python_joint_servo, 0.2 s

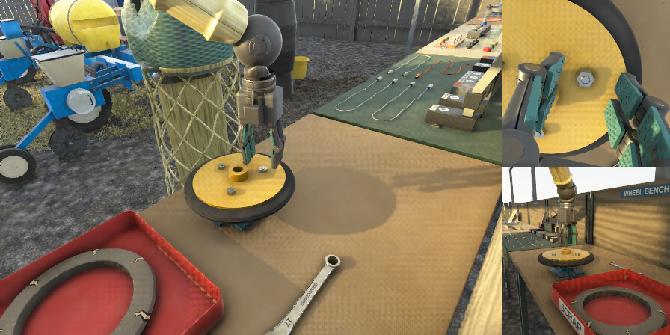R joints 108 24 49 104 -79 -55 116, 707 -47 132, 0 0 -100, 72 69 0, 53. Torso joints 797. Base. Camera 1199 -282 462, -77 32 -55, 43 90 -7
arm.servo_j([1.894, 0.415, 0.856, 1.812, -1.375, -0.956, 2.033])
arm.gripper.move(0.053)
torso.move(0.797)
base.move(0.000, 0.000, 0.000)

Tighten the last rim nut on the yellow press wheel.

arm.servo_j([1.947, 0.437, 0.883, 1.833, -1.329, -1.000, 2.014])
arm.gripper.move(0.087)
